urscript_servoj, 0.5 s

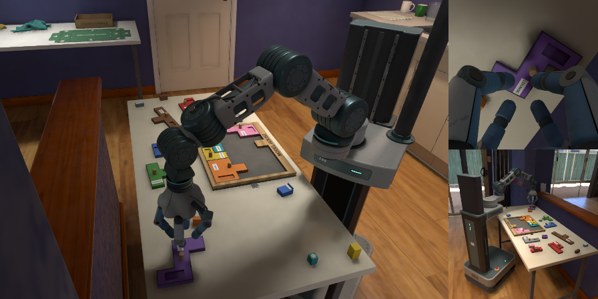R joints -3 28 48 75 0 58 32, 657 -192 95, -1 0 -100, 55 -84 -1, 37, tips 0 -28 158, 28 0 158, 0 28 158, -28 0 158. Torso joints 580. Base. Camera 1063 204 729, -68 -47 -56, -58 81 3
servoj([-0.0536, 0.4886, 0.8308, 1.3122, 0.0035, 1.0080, 0.5547])
rq_move(196)
set_thumb([0.000, -0.028, 0.158])
set_index([0.028, 0.000, 0.158])
set_middle([0.000, 0.028, 0.158])
set_ring([-0.028, 0.000, 0.158])
set_torso([0.580])
set_base([0.000, 0.000, 0.0000])

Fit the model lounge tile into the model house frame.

servoj([-0.0410, 0.4534, 0.9279, 1.2376, -0.0064, 0.9755, 0.5922])
set_thumb([0.000, -0.027, 0.158])
set_base([0.000, 0.000, 0.0001])
